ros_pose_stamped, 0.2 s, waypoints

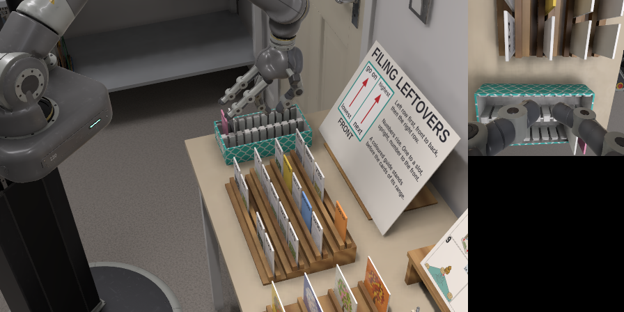R 391 471 976, -8 -9 -99, -66 -74 12, 12, tips 0 -19 175, 30 124 158, 0 17 178, -30 124 158. Base. Camera 1039 -619 1946, -43 61 -67, 84 54 -5
pose: {position: {x: 0.3906, y: 0.4710, z: 0.9761}, orientation: {x: 0.934, y: -0.353, z: -0.020, w: 0.057}}
gripper: {position: 0.0119}
thumb: {thumb_x: 0.0000, thumb_y: -0.0185, thumb_z: 0.1753}
index: {index_x: 0.0303, index_y: 0.1237, index_z: 0.1579}
middle: {middle_x: 0.0000, middle_y: 0.0166, middle_z: 0.1779}
ring: {ring_x: -0.0303, ring_y: 0.1237, ring_z: 0.1579}
base: {forward: 0.0000, left: 0.0000, turn_left: 0.000}

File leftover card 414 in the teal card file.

pose: {position: {x: 0.4392, y: 0.4619, z: 0.9808}, orientation: {x: 0.934, y: -0.353, z: -0.020, w: 0.052}}
gripper: {position: 0.0117}
thumb: {thumb_x: 0.0000, thumb_y: -0.0183, thumb_z: 0.1752}
index: {index_x: 0.0303, index_y: 0.1241, index_z: 0.1578}
middle: {middle_x: 0.0000, middle_y: 0.0168, middle_z: 0.1779}
ring: {ring_x: -0.0303, ring_y: 0.1242, ring_z: 0.1578}
base: {forward: 0.0001, left: 0.0000, turn_left: 0.000}
